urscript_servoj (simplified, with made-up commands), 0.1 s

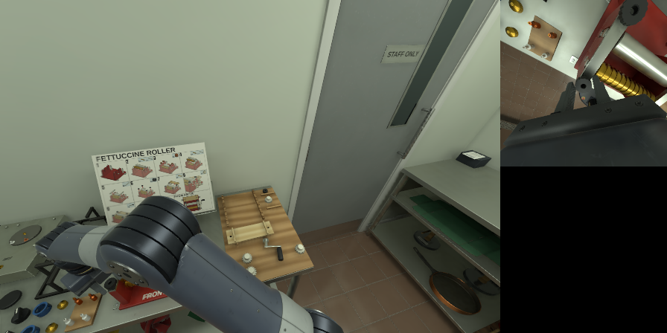R joints -59 50 61 0 69 11, 353 482 145, 0 0 -100, 74 -67 0, 35. Torso joints 568. Base. Camera 25 134 748, 78 -20 -59, -25 -97 0
servoj([-1.0252, 0.8753, 1.0661, -0.0023, 1.1995, 0.1921])
rq_move(174)
set_torso([0.568])
set_base([0.000, 0.000, 0.0000])

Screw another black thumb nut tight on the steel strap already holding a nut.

servoj([-1.0250, 0.8752, 1.0655, -0.0027, 1.1999, -0.3244])
set_base([0.000, 0.000, -0.0004])
